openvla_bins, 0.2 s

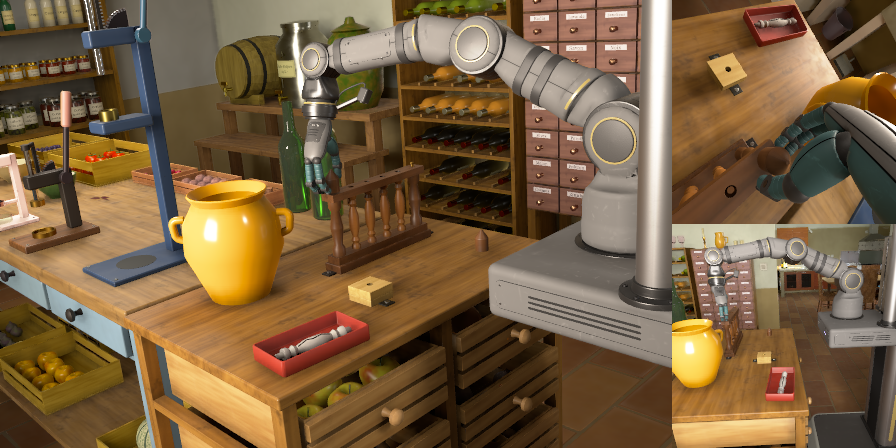R -9 -79 1376, 31 76 57, -49 65 -59, 33, tips 13 16 104, 18 62 105, 4 62 105. Base. Camera 506, -10 -95 -30

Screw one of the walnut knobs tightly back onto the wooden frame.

129 128 128 120 46 103 105 128 128 128 128 128 128 128 128 128 128 128 128
